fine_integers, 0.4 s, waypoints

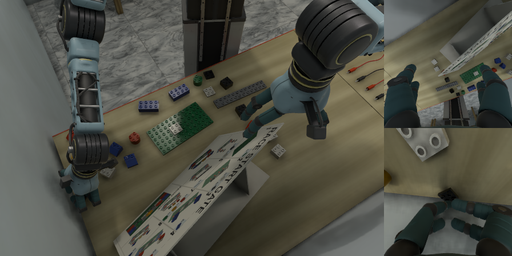R 487 -417 29, 19 -41 -89, 85 53 -6, 0, tips 1 0 132, 19 13 105, -19 13 105, -19 -13 106. L 462 60 331, 0 0 -100, -2 -100 0, 112, tips 19 66 131, 19 -66 131, -19 -66 131, -19 66 131. Base. Camera 715 -125 792, -48 3 -88, 6 100 0
48739,-41724,2902,13094,24046,-3893,0,144,9,13218,1857,1296,10534,-1857,1263,10531,-1857,-1251,10556,46240,5990,33059,-31388,252,43,11170,1858,6612,13103,1857,-6613,13101,-1857,-6613,13102,-1857,6616,13100,0,0,0

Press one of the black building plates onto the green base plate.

48755,-41756,1777,13008,24092,-3894,0,84,-28,13199,1857,1264,10509,-1857,1312,10572,-1857,-1253,10506,46202,6045,33070,-31387,251,46,11170,1858,6612,13103,1857,-6613,13101,-1857,-6613,13102,-1857,6616,13100,0,-1,0
